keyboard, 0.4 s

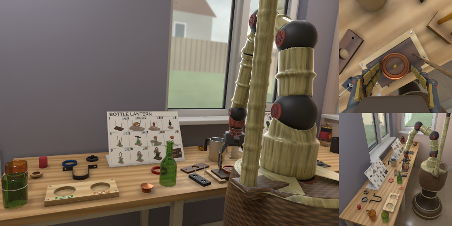R 333 440 1123, 0 100 1, 99 1 -14, 98. Base. Camera 486, 1 16 99, 100 -6 0

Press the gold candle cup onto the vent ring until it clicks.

> a1 r33 w1
